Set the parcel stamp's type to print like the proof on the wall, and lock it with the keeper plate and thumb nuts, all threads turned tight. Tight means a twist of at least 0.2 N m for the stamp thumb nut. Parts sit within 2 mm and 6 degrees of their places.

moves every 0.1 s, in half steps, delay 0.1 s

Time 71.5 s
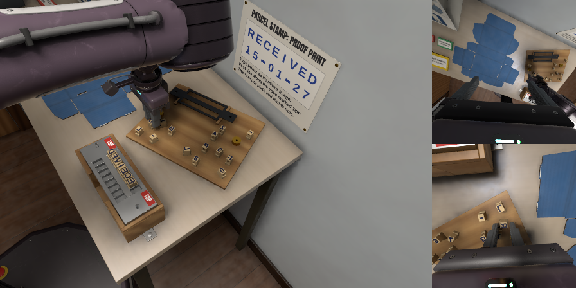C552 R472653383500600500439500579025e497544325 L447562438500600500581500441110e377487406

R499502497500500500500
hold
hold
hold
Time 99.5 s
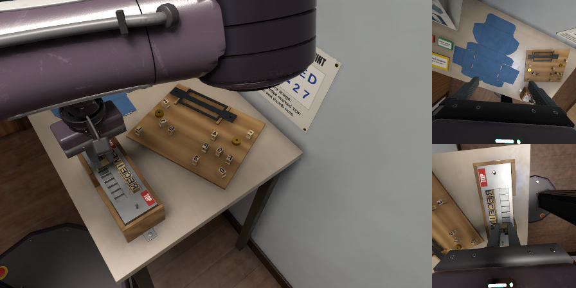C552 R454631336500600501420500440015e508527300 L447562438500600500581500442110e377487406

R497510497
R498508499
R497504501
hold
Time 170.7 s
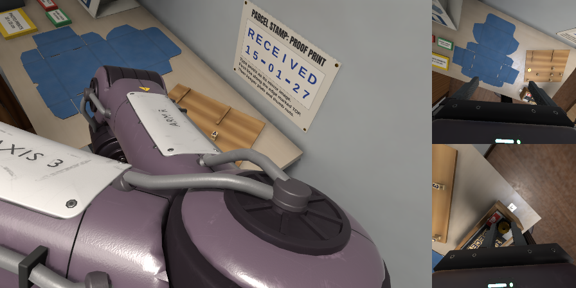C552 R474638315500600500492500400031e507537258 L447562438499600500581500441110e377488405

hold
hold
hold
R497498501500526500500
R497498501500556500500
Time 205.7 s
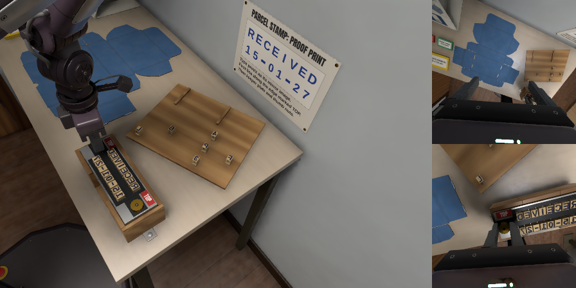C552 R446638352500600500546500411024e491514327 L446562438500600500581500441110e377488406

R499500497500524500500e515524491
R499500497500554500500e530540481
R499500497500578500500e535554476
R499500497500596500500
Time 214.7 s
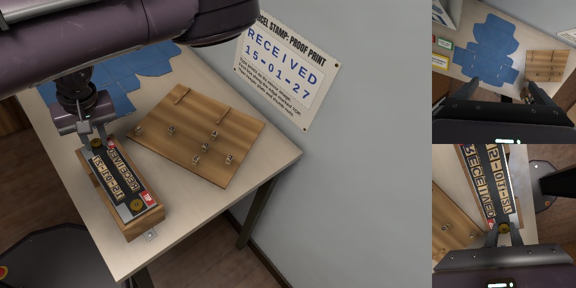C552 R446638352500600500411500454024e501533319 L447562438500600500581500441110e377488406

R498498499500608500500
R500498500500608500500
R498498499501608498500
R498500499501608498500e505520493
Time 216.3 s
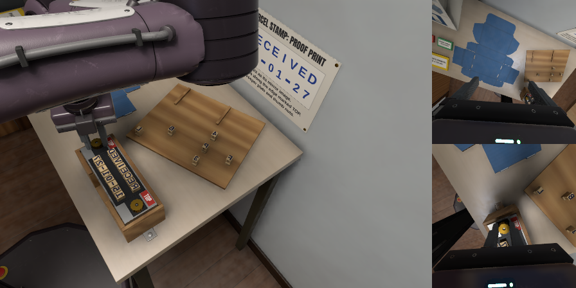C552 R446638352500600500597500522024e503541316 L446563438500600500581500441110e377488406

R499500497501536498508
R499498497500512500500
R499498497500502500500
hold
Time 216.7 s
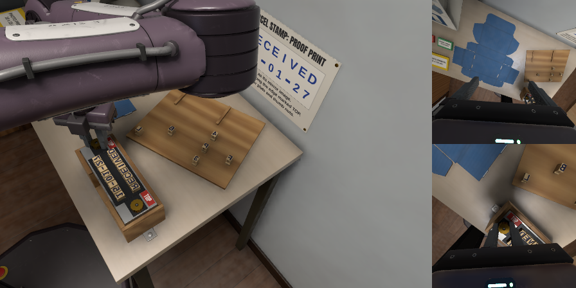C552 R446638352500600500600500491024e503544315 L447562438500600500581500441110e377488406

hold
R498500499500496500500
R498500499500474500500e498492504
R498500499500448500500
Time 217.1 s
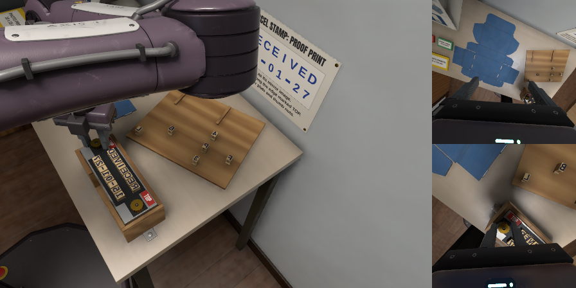C552 R446638352500600500600500492032e503544315 L447562438500600500581500441110e377488406

R498498499500422500500
R498498499500402500500e496478509
R499498497500394500500
R498498499500392500500
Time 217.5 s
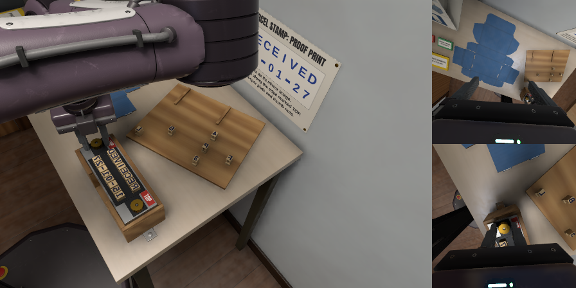C552 R446638352500600500589500546032e502540316 L447562438500600500581500442110e377488406

R499500497500392500500e494478513
R499500497500392500500
R498498499500392500500
R498498499500392500500e493470510
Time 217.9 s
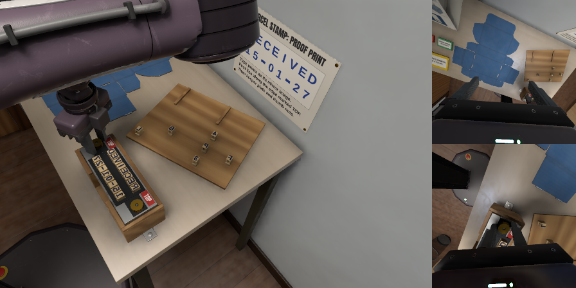C552 R446639352500600500536500593032e501535318 L447563438500600500581500441110e377488406

R498498499500392500500
R499498497500392500500
R499498497500392500500
R498498499502392501500e489472510
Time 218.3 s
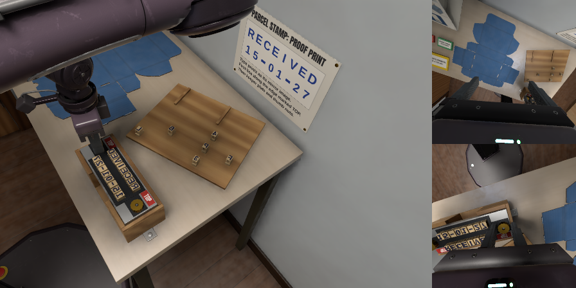C552 R446638352500600499447501585032e499529321 L446562438500600500581500441110e377488406

R499500497500392500500
R501500498500392500500
R498498499500392500500e486472511
R498498499500392500500e490482509
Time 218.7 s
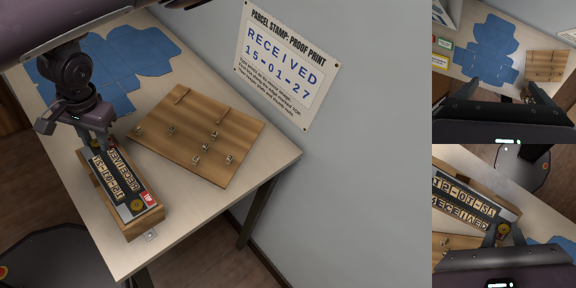C552 R446639352500600500402500519032e497524324 L446562438500600500581500441110e377488406

R498498499500392500500e497494501
R499500497500392500500e500498500
R499498497500392500500e503504497
R499498497500392500500
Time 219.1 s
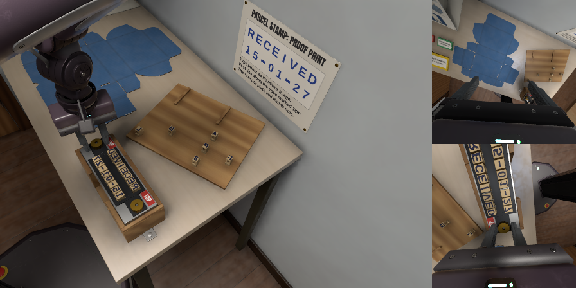C552 R446638352500600500420500441032e495521325 L446562438500600500581500441110e377488406

R500500500500392500500e503504497
R500500500500392500500
R499500497500392500500e503504497
R499498497500394500500
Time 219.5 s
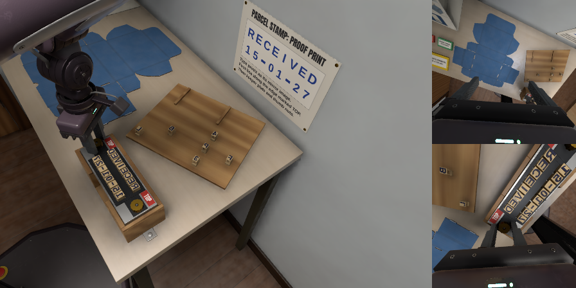C552 R446639352500600500489500401032e495521325 L447562438500600500581500441110e377488406

R499498497500412500500
R498498499500434500500
R498500499500464500500
R498500499500488500500
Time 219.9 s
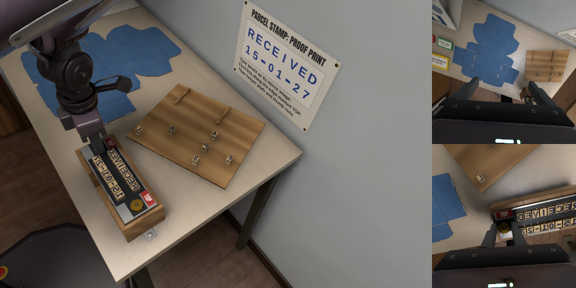C552 R446638352500600500548500412032e494519326 L447562438500600500581500441110e377488406

hold
R499498497500502500469
hold
R499498497500500500500
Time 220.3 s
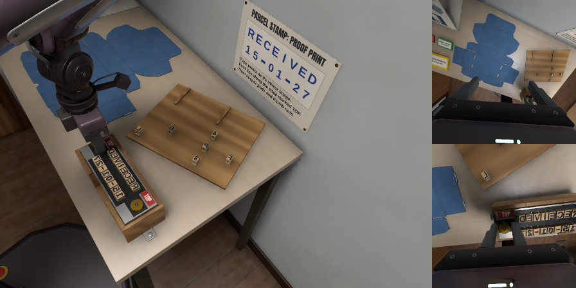C552 R446639352500600500557500418032e494518326 L447562438500600500581500441110e377488406

hold
hold
hold
hold
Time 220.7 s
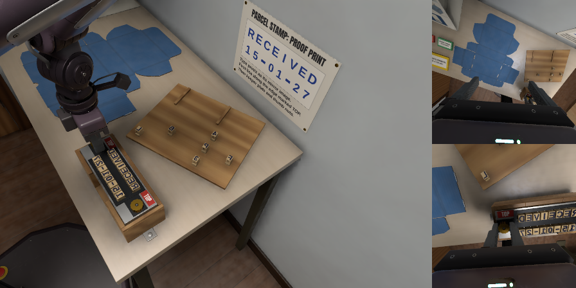C552 R446638352500600500557500418024e494518326 L447562438500600500581500441110e377488406

hold
R498500499500526500500
R498500499500554500500
R498500499500580500500
R498500499500598500500
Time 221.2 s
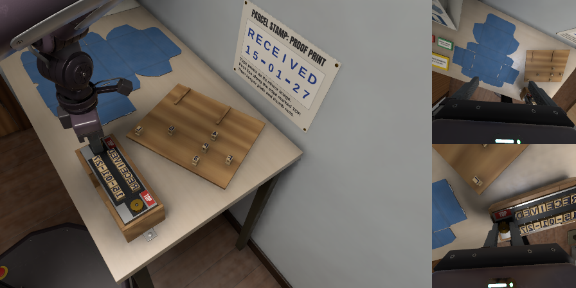C552 R446638352500600500540500408024e495520325 L446562438500600500581500441110e377488406

R498500499500606500500
R498500499500608500500
R498500499500608500500
R498500499500608500500
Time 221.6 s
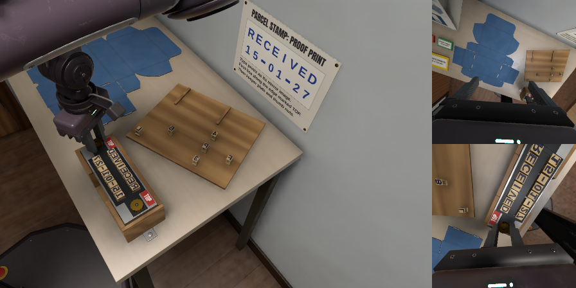C552 R446638352500600500454500411024e498526322 L447562438500600500581500441110e377488406

R498500499500608500500
R498500499500610500500e509520489
R498500499500608500500
R498500499500608500500
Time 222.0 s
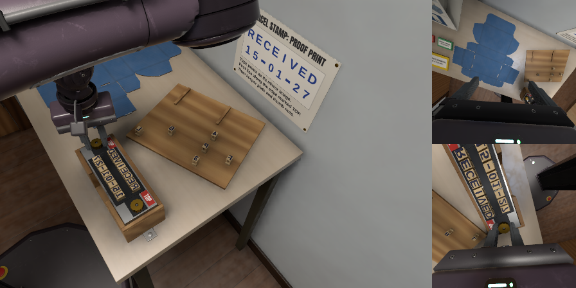C552 R446638352500600500404500473024e500532320 L447562438500600500581500441110e377488406

R498500499500608500500
R498500499500608500500
R498500499501608498500
R498500499501610498500e505518493
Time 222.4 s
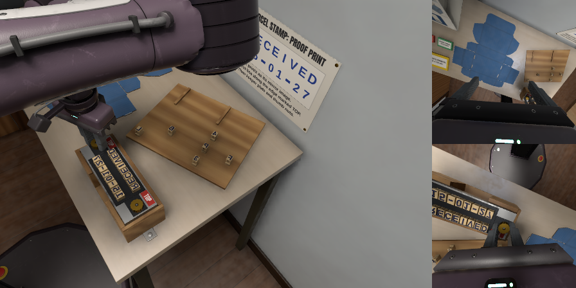C552 R446638352500600500410500543024e502538317 L447562438500600500581500441110e377488406

R498500499500610500500
R498500499500608500500e501506498
R498500499500608500500e498494504
R498500499500608500500
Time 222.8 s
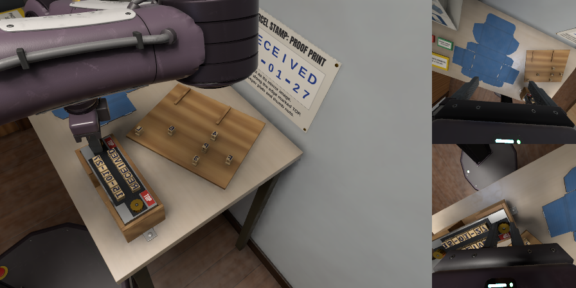C552 R446639352500600500481500598024e503541316 L447563438500600500581500441110e377488406

R498500499500608500500e501504498
R498500499500608500500e502494501
R498500499500608500500
R498500499500608500500e501504498
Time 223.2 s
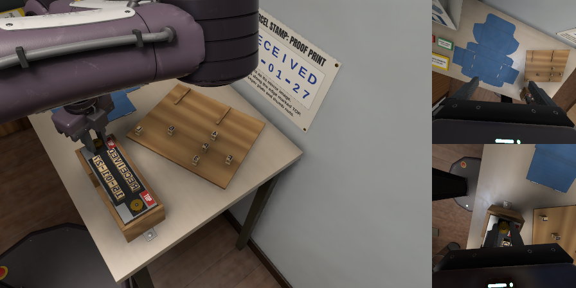C552 R446639352500600500559500580024e503541316 L447562438500600500581500441110e377488406

R498500499500608500500e498492504
R498500499500604500500
R498500499501588498500
R498500499501566498510e501512498
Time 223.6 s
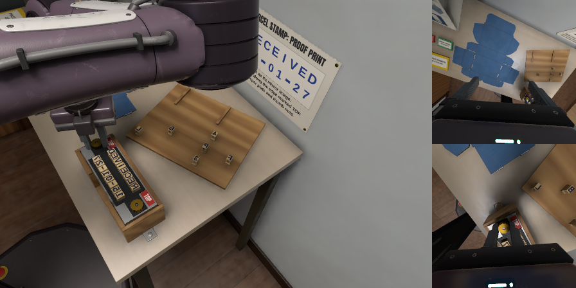C552 R446639352500600500597500522024e503541316 L447562438500600500581500442110e377488406

R498500499500536500507
R498500499500512500500
hold
hold
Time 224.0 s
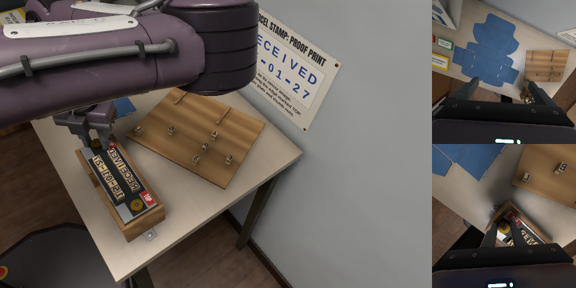C552 R446639352500600500600500491031e503543315 L447562438500600500581500441110e377488406

hold
R499498497500496500500
R499498497500474500500
R499498497500448500500
R497500497500422500500e497484507
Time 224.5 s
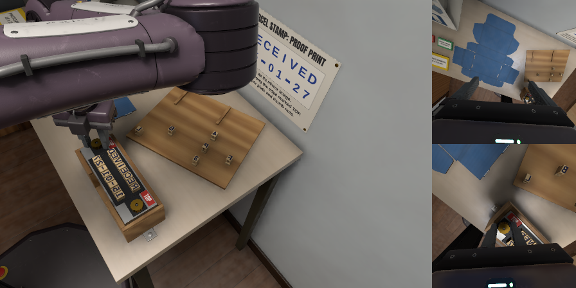C552 R446639352500600500600500499031e503543315 L447562438500600500581500441110e377488406

R498500499500402500500
R498498499500394500500
R498498499500392500500e496476509
R499498497500392500500
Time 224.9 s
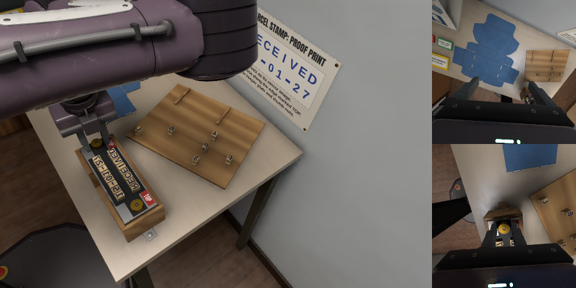C552 R446639352500600500578500563031e502539317 L447562438500600500581500441110e377488406

R498498499500392500500e493476510
R498500499500390500500 Le508504497
R499498497500392500500
R498498499500392500500
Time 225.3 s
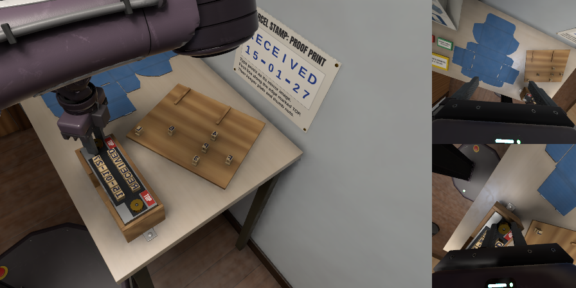C552 R446639352500600500506500600031e501533320 L446563438499600500581500441110e377489405

R499500497500392500500e492478509
R501498498500392500500
R498498499500392500500e488472512
R498500499500392500500
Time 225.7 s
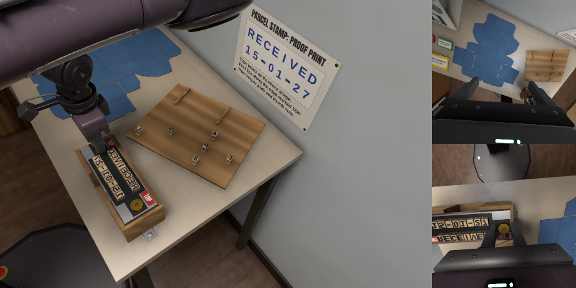C552 R446639352500600500431500572031e499528322 L447562438500600500581500441110e377488405

R499498497500392500500
R499498497500392500500e487472510
R498498499500392500500e493484506
R498500499500392500500e500496500
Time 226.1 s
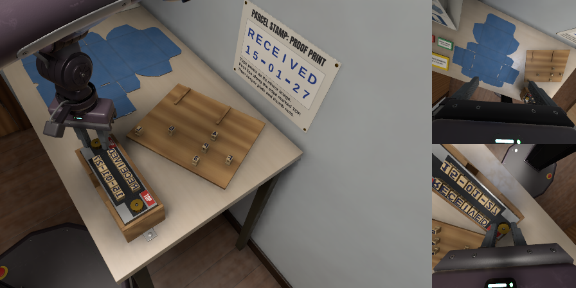C552 R446639352500600500400500498031e496522325 L447562438500600500581500441110e377488406

R499500497500392500500e503504497
R501498498500392500500e504502495
R499498497500392500500
R499500497500392500500e497502501
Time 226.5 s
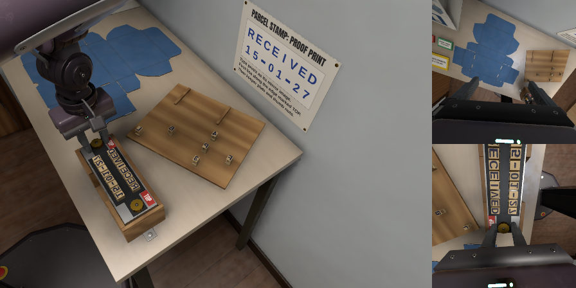C552 R446639352500600500434500425031e496522324 L447562438500600500581500441110e377488406

R498500499500392500500
R500498500500392500500e501506498
R498498499498396499500
R499500497500412500500
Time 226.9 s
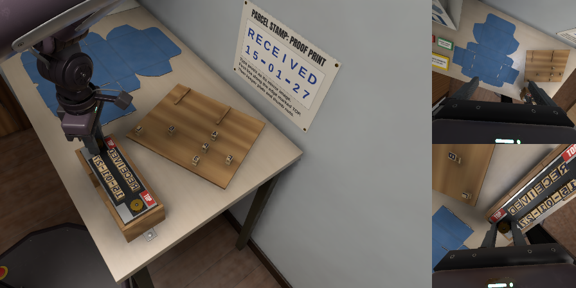C552 R446639352500600500510500400031e495521325 L446562438500600500581500441110e377488405

R499498497500434500500
R499498497500464500500
R498500499500488500500
hold
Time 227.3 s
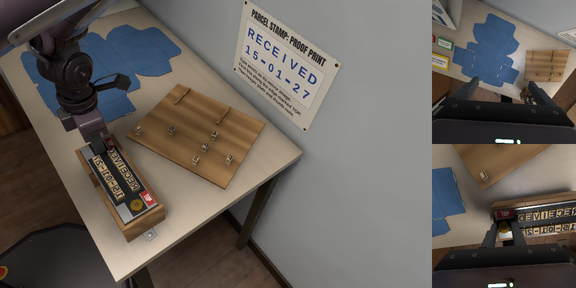C552 R446639352500600500557500418031e494518326 L446562438500600500581500441110e377488405

R499498497500502500469
R499498497
R499498497500500500500
hold
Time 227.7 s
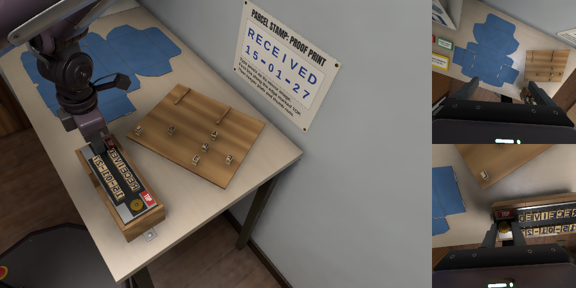C552 R446639352500600500557500418027e494518326 L447562438500600500581500441110e377488405

hold
hold
R498500499500526500500
R498500499500554500500
R498500499500580500500
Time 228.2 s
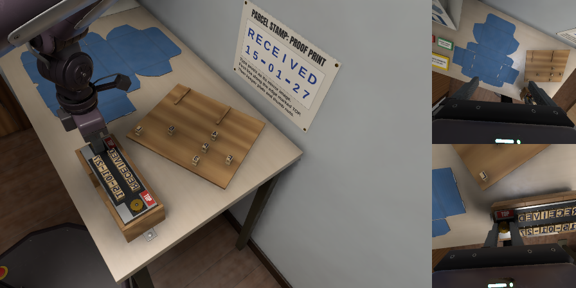C552 R446639352500600500551500414024e494519326 L446562438500600500581500441110e377488405

R499500497500598500500
R499500497500606500500
R499500497500608500500
R499500497500608500500
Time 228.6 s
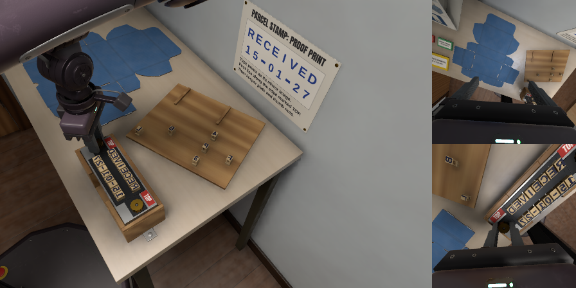C552 R446639352500600500484500401024e497525323 L447562438500600500581500441110e377488405

R499500497500608500500
R499500497500608500500
R499500497500608500500e509520489
R499500497500610500500
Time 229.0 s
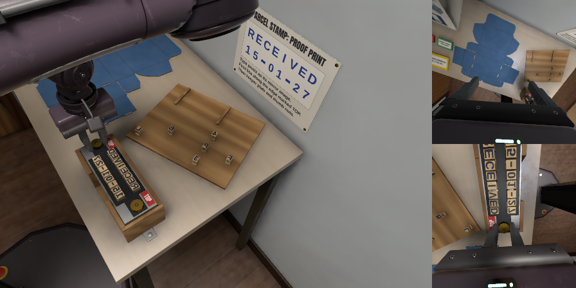C552 R446639352500600500422500437024e500531320 L446562438500600500581500441110e377488405

R499500497500610500500
R499500497500608500500
R498500499501608498500
R496500498501608498500e504520495
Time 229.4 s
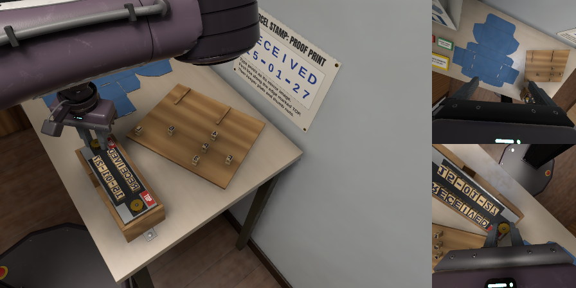C552 R446639352500600500403500525024e502537318 L447562438500600500581500441110e377488406

R496500498500608500500
R496500498500608500500
R498500499500608500500e502508496
R498500499502608501500e500492500
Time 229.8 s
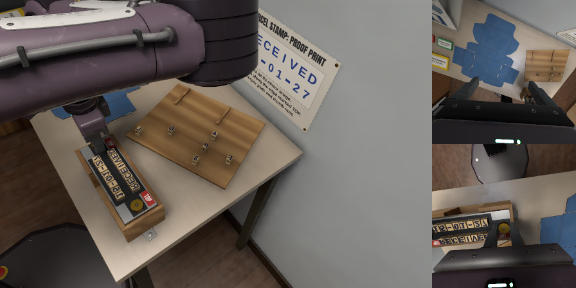C552 R446639352500600500452500588024e503542316 L447562438500600500581500441110e377488406

R498500499500608500500
R498500499500608500500e500502500
R498500499500608500500e498494504
R498500499500608500500
